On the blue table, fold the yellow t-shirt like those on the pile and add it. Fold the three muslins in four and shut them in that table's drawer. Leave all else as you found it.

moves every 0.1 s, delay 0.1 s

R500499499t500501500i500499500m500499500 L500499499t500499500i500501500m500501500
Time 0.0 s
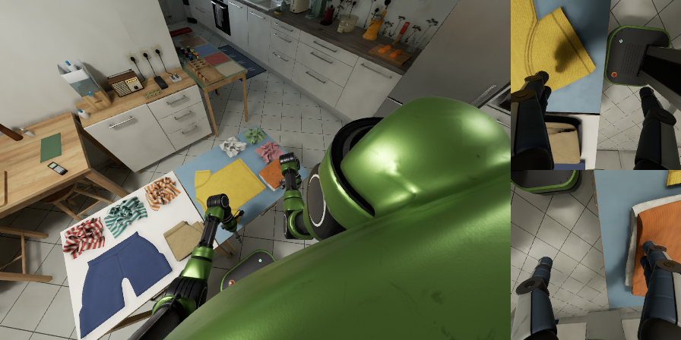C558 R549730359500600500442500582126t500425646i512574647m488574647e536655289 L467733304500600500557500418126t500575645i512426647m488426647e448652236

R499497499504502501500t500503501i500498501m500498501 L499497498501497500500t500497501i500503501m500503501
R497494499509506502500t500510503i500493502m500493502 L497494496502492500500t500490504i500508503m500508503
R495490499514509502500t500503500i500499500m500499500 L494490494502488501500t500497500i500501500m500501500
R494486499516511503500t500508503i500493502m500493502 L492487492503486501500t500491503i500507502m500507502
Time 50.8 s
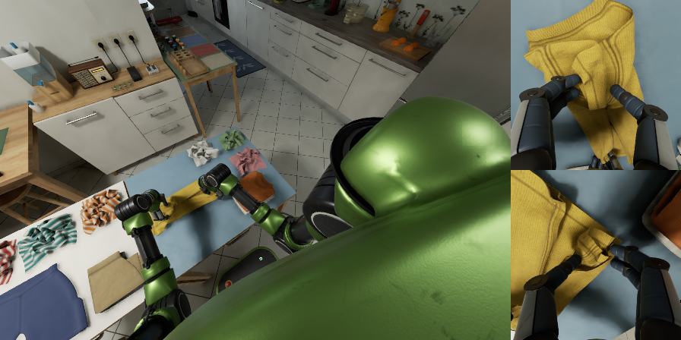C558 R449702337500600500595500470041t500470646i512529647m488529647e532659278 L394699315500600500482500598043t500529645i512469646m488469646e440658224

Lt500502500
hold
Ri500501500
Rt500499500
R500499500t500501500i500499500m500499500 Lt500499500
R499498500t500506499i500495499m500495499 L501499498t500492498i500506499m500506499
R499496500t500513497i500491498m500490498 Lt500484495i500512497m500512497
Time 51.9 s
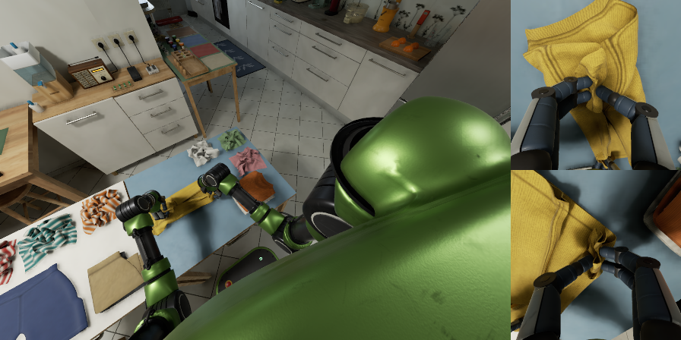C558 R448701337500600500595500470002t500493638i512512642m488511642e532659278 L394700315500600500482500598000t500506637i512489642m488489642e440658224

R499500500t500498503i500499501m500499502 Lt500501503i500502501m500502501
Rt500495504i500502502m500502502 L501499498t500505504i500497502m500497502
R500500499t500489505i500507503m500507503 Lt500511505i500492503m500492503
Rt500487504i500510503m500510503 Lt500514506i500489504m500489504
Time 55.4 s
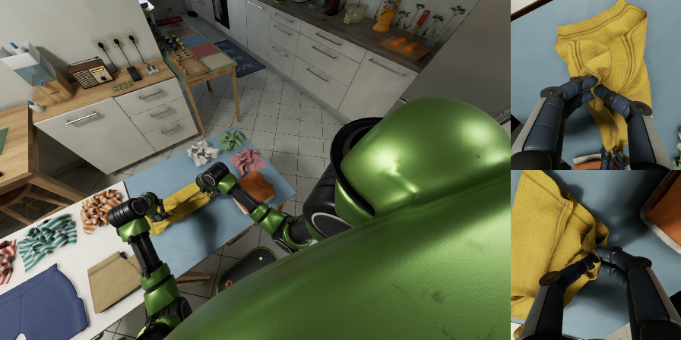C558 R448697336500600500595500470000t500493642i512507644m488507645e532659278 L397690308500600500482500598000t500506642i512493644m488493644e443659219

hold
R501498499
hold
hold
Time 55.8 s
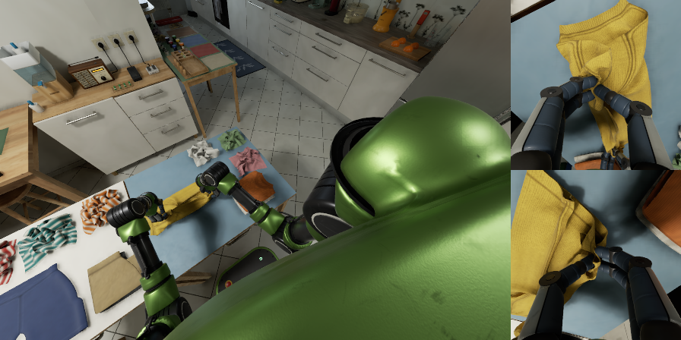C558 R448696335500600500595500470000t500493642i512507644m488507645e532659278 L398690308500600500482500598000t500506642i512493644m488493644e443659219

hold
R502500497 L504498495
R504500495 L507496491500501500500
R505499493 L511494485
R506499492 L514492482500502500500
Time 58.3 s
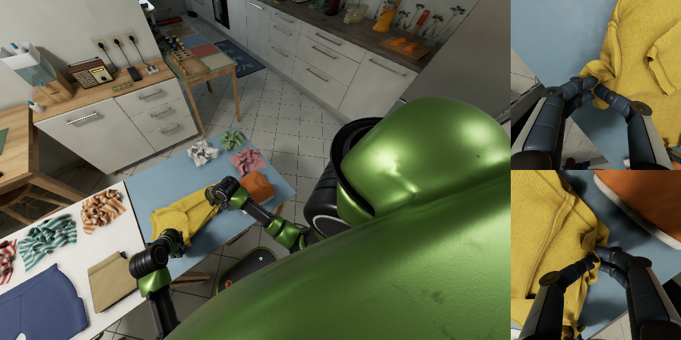C558 R459701322500600500595500470000t500493642i512507644m488507645e545659269 L423700275500600500491500600000t500506642i512493644m488493644e462654182

R503502496t500512495i500490496m500489496 L504504494t500489495i500510496m500509496
Rt500510495i500491496m500491496 L503502495t500490496i500508497m500508497
R502500498t500506498i500494498m500494498 Lt500494498i500505498m500505498
R501499498t500497501i500503500m500503500 L502500497t500504501i500497500m500497500
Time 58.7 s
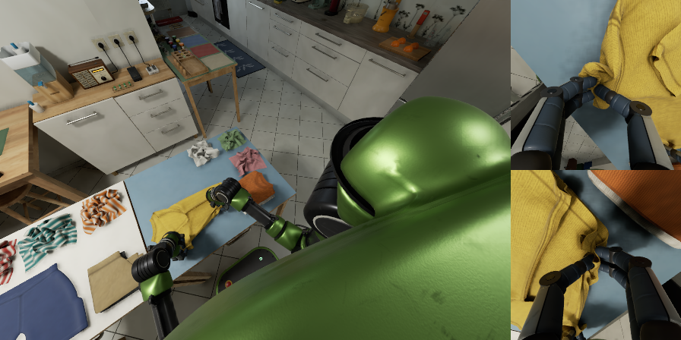C558 R459702321500600500595500470000t500493642i512508645m488507645e547659268 L424701274500600500492500600000t500506642i512493645m488493645e463653179

R501499498t500490503i500508502m500509502 L502499498t500511503i500491502m500492502
R501499498t500490503i500508502 L502499498m500492502
R501499498t500488502i500510501m500510501 Lt500512502i500490501m500490501
R501499498t500494501i500505500m500505500 L501499498t500506501i500495501m500495501
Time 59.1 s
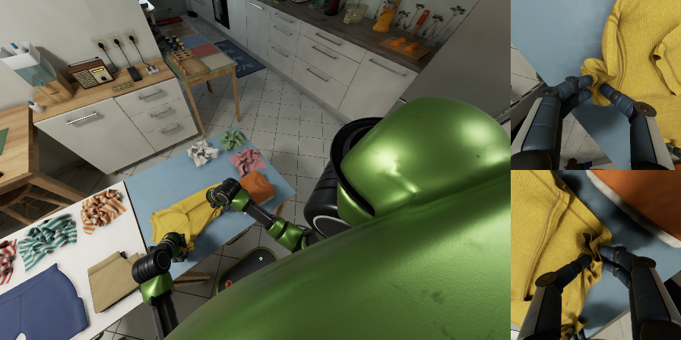C558 R460702320500600500595500470013t500484645i512515646m488515647e547659267 L425701273501600500492500600013t500516645i512485646m488486646e464653178

R501499498t500494500i500506500m500506500 L501498498t500506500i500494500m500493500
R502498498
Rt500494500i500506500m500506500 L501498498t500505500i500494500m500494500
R502498498t500496500 L502498498t500504500
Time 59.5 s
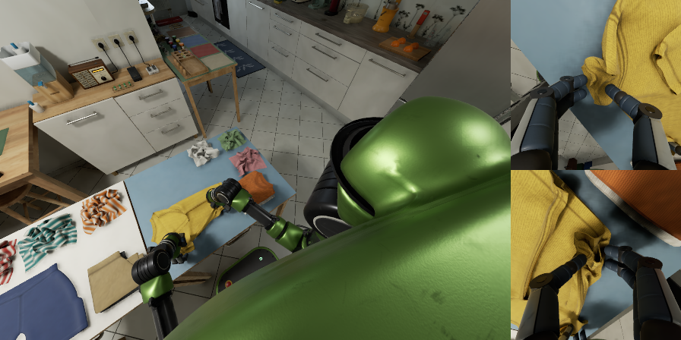C558 R460701320500600500595500470026t500478645i512521646m488521647e548659267 L425701273501600500492500600026t500522645i512480647m488479646e464653178

R502495498 L502495497
R502491497 L502490497
R503484497 L502484496
R503478497 L502479496
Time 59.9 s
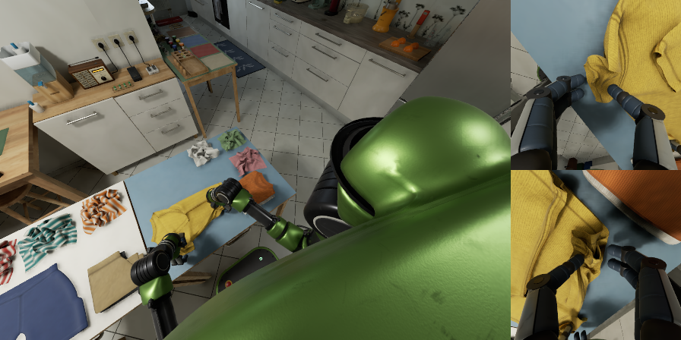C558 R460699319500600500595500470034t500474645i512525646m488525647e548659267 L425699272500600500492500600034t500526645i512475647m488475647e464653177

R503474497 L501475495
R503473497 L501474495
R503476497 L501476496
R503480498 L501481497
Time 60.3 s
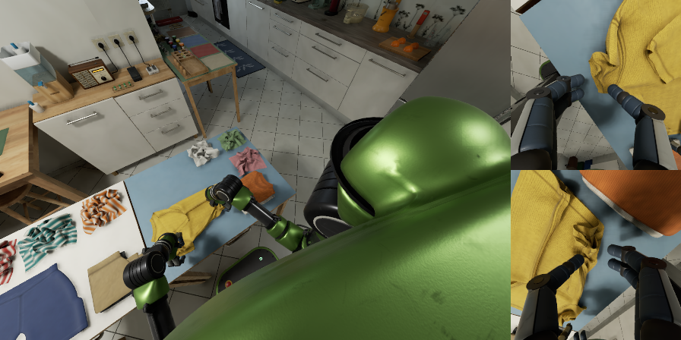C558 R461691318500600500595500470034t500474645i512525646m488525647e548659267 L425691270500600500492500600034t500526645i512475647m488475647e464652177

R502487499 L501488498
R501493499
L501497499
hold
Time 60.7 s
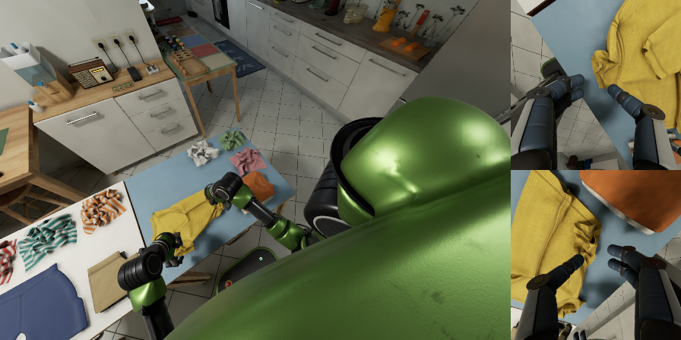C558 R462687318500600500595500470034t500474645i512525646m488525647e547659268 L426687270501600500492500600034t500526645i512475647m488475647e464653178

hold
hold
R494499500500497500500 L500501499500498500500t500499500i500501500m500501500
R487498500500493500500 L499503498500496500500t500499500
R479497500500490500500 L498506498500495500500t500496499i500504499m500503499
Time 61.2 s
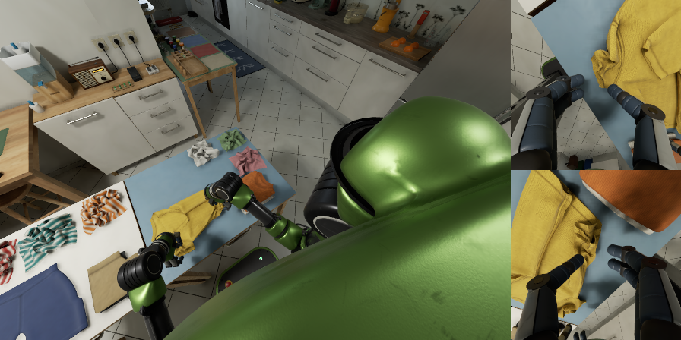C558 R462687318500600500595500470034t500474645i512525646m488525647e546659268 L426687270501600500492500600034t500526645i512475647m488475647e464653178

R474496500500489500500 L498507497500494500500t500497500i500503500m500503500
R469495500500489500500 L498508497500493500500t500495499i500505499m500504499
R465494499500489501500 L498509496500493501500t500498500i500502500m500502500
R463494499500489501500 L498510496500493500500t500496499i500504499m500503499
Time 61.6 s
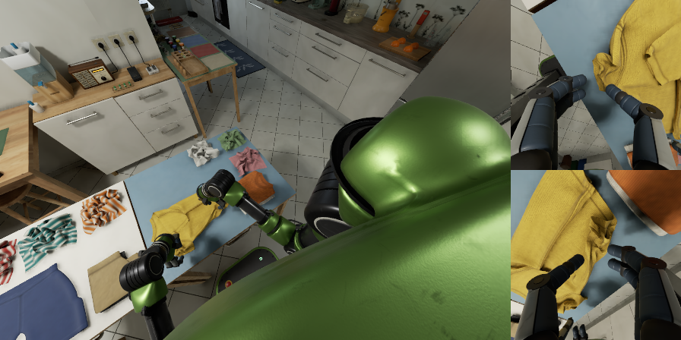C558 R453686318500600500598500482034t500474645i512525646m488525647e540660272 L425689269501600500485500599027t500522645i512479646m488479646e465652176

R461494498500489501500 L498510497500493500500t500499501i500501501m500502501
R461495496500489500500 L499509497500494500500t500497499i500503499m500503499
R461495494500489500500 L499509498500494500500t500500501i500500501m500500501
R463496491500489500500 L499509498
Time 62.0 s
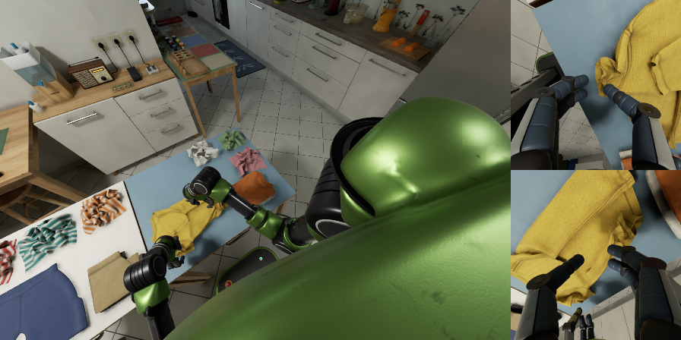C558 R441684318500600500600500494034t500474645i512525646m488525647e529659278 L424692268501600500477500597021t500520645i512481646m488481646e465651175

R465497488500489501500 L499509498t500501501
R466499485500489501500 L500509499500499501500
R465501482500489501500 L500510499
R463503478500490500500 L500510500
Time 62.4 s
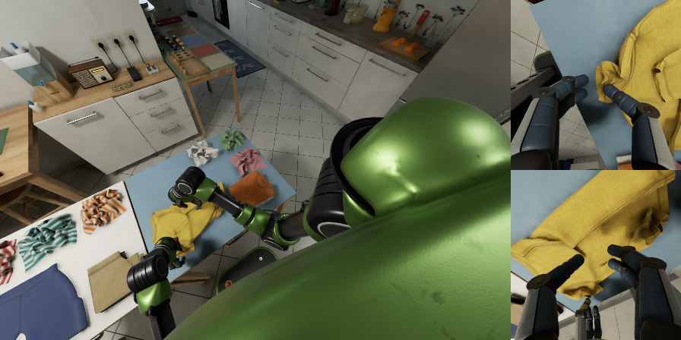C558 R429684315500600500600500507034t500474645i512525646m488525647e520657282 L424696268501600500474501597022t500520646i512481647m488480647e466651174

R460505476500490500500 L500510499
R458507474500490500500 L500509500
R457508473500490501500 L500509500
R458510473500490501500 L500508500
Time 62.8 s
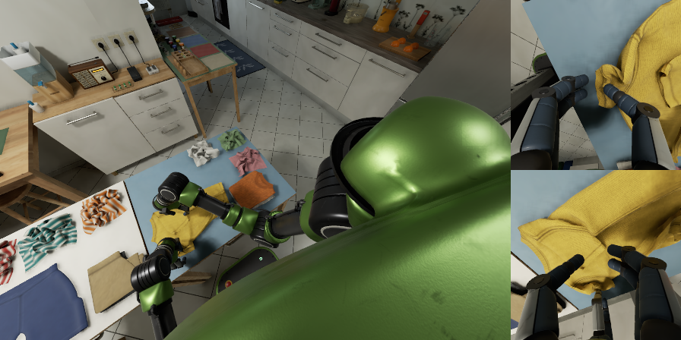C558 R415685307501600500598499519034t500474645i512525646m488525647e510655283 L423699268500600500474500596022t500520646i512481647m488480647e466651174

R460511474500490501500 L500506500
R464512476500490501500 L501504500
R468512479500490501500 L501503500
R475512484500490501500 L501503499
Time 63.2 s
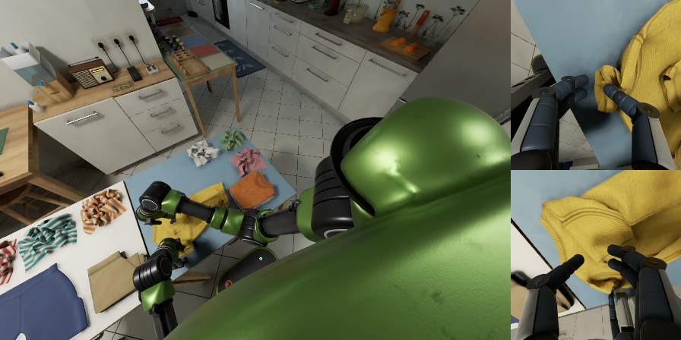C558 R402689299500600500595499530034t500474645i512525646m488525647e500651283 L423702268500600500474500596022t500520646i512481647m488480647e466651174

R482512488500490500500
R490513493 L501502499
R495514496 L502502500
R498516497
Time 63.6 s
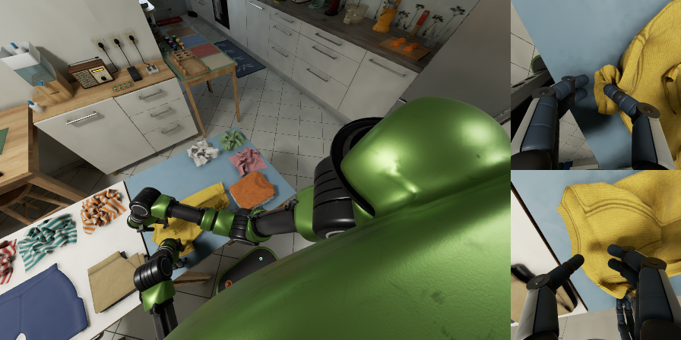C558 R394693295501600501592499540034t500474645i512525646m488525647e494648283 L423702268500600500474500597022t500520646i512481647m488480647e467651174

R499517498 L502501500
R500517498 L501501500
R500516499
R500514499 L501501500t500501500
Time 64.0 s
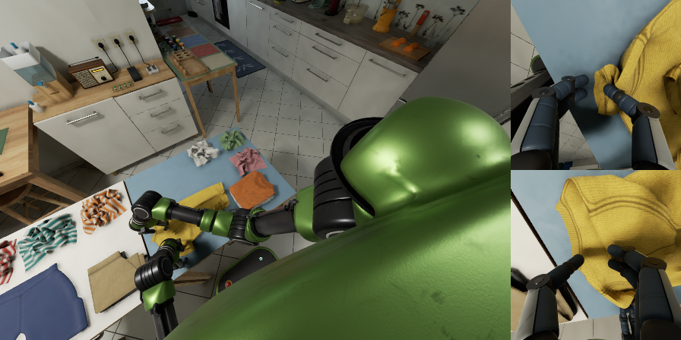C558 R393699294501600500591499541034t500474645i512525646m488525647e494648283 L423703268500600500474500596022t500520645i512481647m488480647e466651174

R500511500
R501507500
hold
Ri500500501
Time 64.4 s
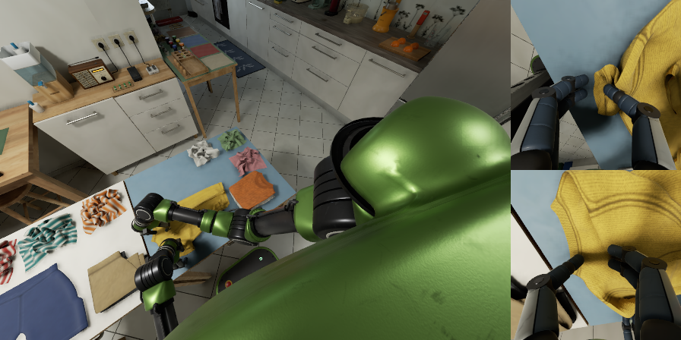C558 R393703294500600501591499541034t500474645i512525646m488525646e493648283 L423703268500600500474500596022t500520645i512481647m488480647e466651174

R501503500
hold
hold
L501500499497500497500
R501503500499499501500 L501499499493501495500
